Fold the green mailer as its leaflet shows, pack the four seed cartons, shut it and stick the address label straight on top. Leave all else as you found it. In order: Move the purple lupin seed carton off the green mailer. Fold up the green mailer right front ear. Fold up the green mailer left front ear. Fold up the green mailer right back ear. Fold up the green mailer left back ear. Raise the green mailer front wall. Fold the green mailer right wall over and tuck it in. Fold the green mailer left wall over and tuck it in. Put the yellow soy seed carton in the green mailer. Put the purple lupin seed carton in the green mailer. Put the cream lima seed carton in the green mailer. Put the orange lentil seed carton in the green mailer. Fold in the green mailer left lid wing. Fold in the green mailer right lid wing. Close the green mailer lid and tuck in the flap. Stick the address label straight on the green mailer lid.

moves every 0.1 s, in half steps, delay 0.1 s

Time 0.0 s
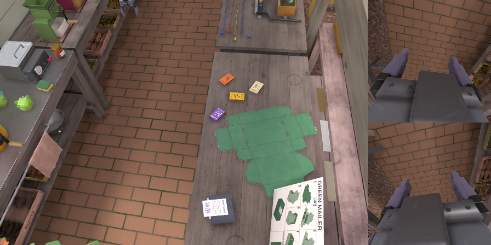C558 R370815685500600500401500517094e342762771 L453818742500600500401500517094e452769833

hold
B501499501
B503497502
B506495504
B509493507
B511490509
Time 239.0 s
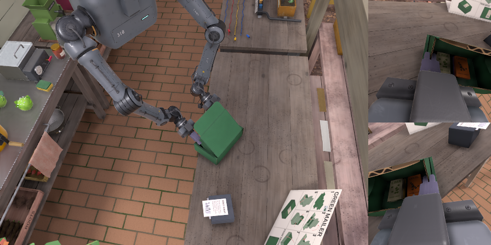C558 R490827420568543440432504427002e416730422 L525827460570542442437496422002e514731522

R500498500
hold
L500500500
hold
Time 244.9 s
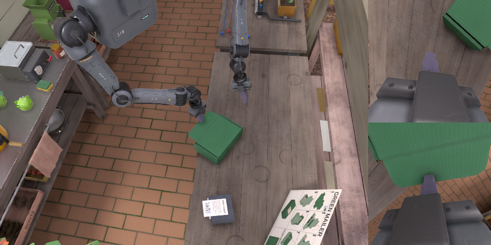C558 R491834460516598486435500424000e401747446 L554814474521589461406530517000e542694551

L512492472518532495500e501496464
L512492472518532495500
L512494472516530494500
L511494474515528496500
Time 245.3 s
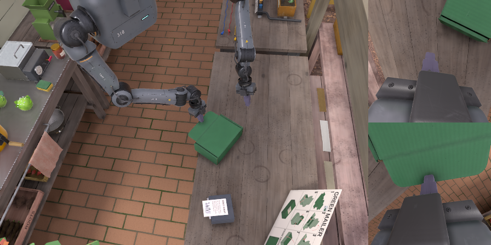C558 R491834460516598486435500424000e401748446 L556813468516594469415529544000e543692541

L508494481514522497500
L506496487509516497500
L503498492504508498500
hold
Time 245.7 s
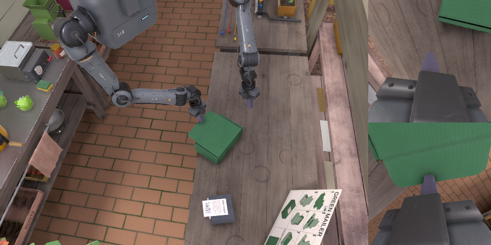C558 R491834460516598486435500424000e401747446 L558812463513596475425526561000e542691533

L500500500500500500500
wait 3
Re499506497 Le502502501
Re497514498 Le503504502
Re494522498 L500498500e505506506
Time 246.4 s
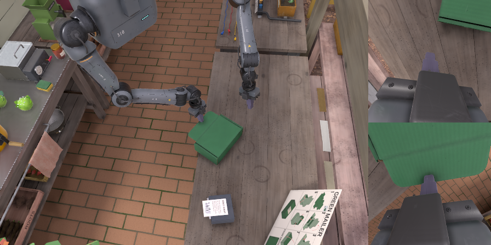C558 R491834460516598486435500424000e401748446 L558812463513596475426526562000e542691532

Re491526499 Le506508509
Re491532499 Le506510509
R500498500e491536499 Le506512512
Re490540500 Le506514512
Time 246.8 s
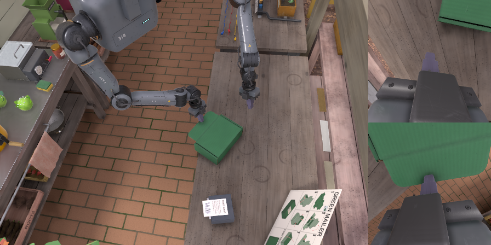C558 R491834460516598486435500424000e399754445 L558811463514596475426526562000e543693534

Re491542503 Le506514512
Re492544504 Le506516512
Re493544507 Le505516513
Re494544508 Le505516513
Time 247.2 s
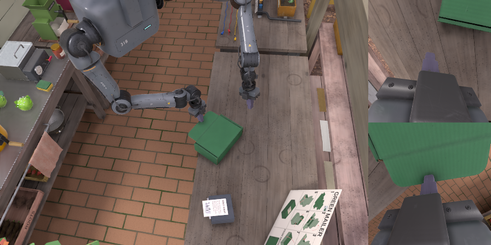C558 R491834460516598486435500424000e397763446 L558811463514596475426526562000e544696537

Re496544509 Le504518512
Re495544511 Le504518512
Re496542512 Le502518511
R501502498e499538512 Le503518509
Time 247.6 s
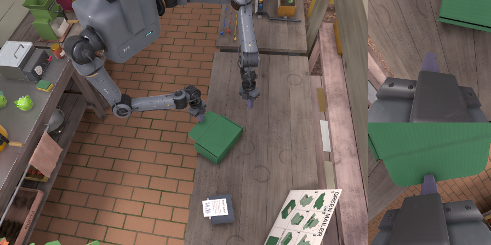C558 R491834460516598486435500424000e396773448 L558811463514596475426526562000e545700540

Re500534510 Le502516508
Re499528509 L500502500e501512506
R500502500e500520507 Le501510503
Re501514506
